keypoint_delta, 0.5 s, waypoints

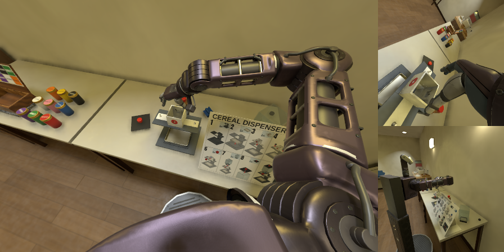R -57 375 355, 6 97 24, -96 -1 27, 81, tips 13 -11 103, 20 88 105, 5 90 105, -8 34 54, -18 33 49. Base. Camera 642, 0 83 56, 100 0 0

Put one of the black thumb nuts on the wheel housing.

R500498500499500500499500500t500500501i500502500m500500500r500500501l500500500 B500500500
